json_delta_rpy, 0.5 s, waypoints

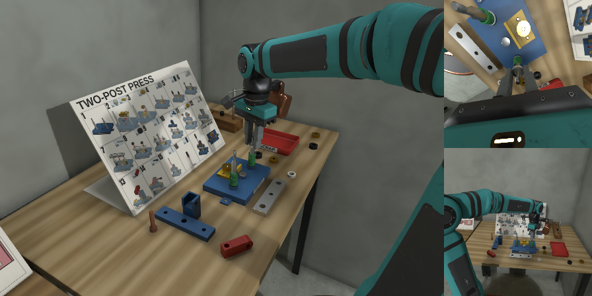R 341 -370 106, 0 0 -100, 81 -58 0, 23. Camera 245 383 530, 20 -84 -51, -97 -24 1

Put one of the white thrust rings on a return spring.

{"arm": {"position": {"x": -0.4, "y": -0.1, "z": -20.3}, "rotation": {"roll": -0.1, "pitch": 0.0, "yaw": 0.0}, "grip": 0.00}}
